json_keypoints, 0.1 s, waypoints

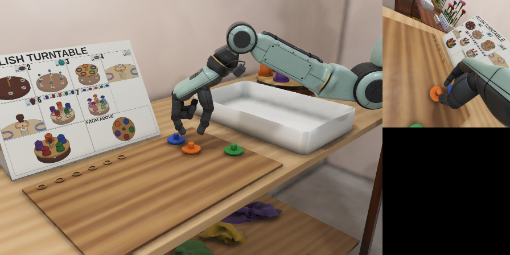R 520 427 874, 0 -1 -100, 71 70 -1, 14, tips 20 33 148, 21 79 150, 8 52 90, -13 48 79. Base. Camera -123 1044 1245, 67 -64 -38, -69 -72 -1
{"arm": {"points": [520.2, 428.7, 993.5, 507.7, 415.6, 873.7, 531.7, 439.3, 873.3], "thumb": [19.6, 33.0, 148.3], "index": [20.5, 79.4, 150.0], "middle": [8.2, 52.4, 89.9], "ring": [-13.3, 48.3, 79.3]}, "base": [0.0, 0.0, 0.000]}

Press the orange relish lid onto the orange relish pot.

{"arm": {"points": [520.7, 428.3, 993.4, 508.4, 416.0, 873.5, 532.5, 439.9, 873.4], "thumb": [19.8, 33.8, 148.4], "index": [20.4, 80.1, 150.0], "middle": [8.2, 52.3, 89.9], "ring": [-13.3, 48.8, 79.5]}, "base": [-0.3, 0.0, 0.000]}
